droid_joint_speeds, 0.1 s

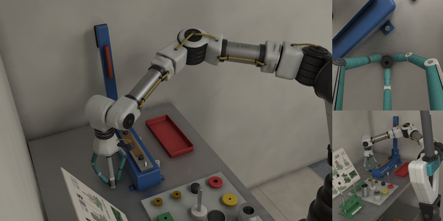R joints 106 39 -115 74 103 -74 12, 716 -320 15, 0 0 -100, 94 34 0, 26, tips 0 -22 199, 17 9 199, -16 9 199. Torso joints 265. Base. Camera 916 564 918, -34 -75 -57, -91 42 -1

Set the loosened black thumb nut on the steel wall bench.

[0.00, 0.00, 0.00, 0.00, 0.00, 0.00, 0.00, 0.82, 0.000, 0.000, 0.000, 0.015, 0.015, 0.000, -0.014, 0.012, 0.000, 0.000, 0.000, 0.000, 0.00]
